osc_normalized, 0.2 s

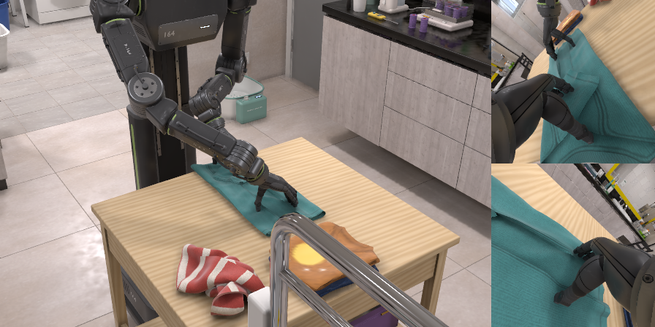R 557 4 834, 1 2 -100, 19 98 2, 81, tips 12 -6 103, 17 89 104, 3 91 105, -11 90 102, -24 88 86. L 316 -1 834, 5 1 -100, -98 -18 -5, 81, tips 12 10 103, 18 -84 105, 4 -91 105, -11 -90 102, -23 -85 87. Base. Camera 1696 -824 1776, -73 47 -50, 55 84 -1

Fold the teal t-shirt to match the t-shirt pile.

[-0.026, -0.002, 0.000, -0.003, 0.013, 0.010, -1.00, 0.000, 0.000, 0.000, 0.000, 0.000, 0.000, 0.000, 0.000, 0.000, 0.000, 0.000, 0.000, 0.000, 0.000, 0.000, -0.024, 0.002, 0.004, 0.000, 0.000, 0.000, -0.99, 0.000, 0.000, 0.000, -0.006, 0.003, -0.001, 0.000, 0.000, 0.000, 0.000, 0.000, 0.000, 0.000, 0.000, 0.000, 0.000, 0.000, 0.000]
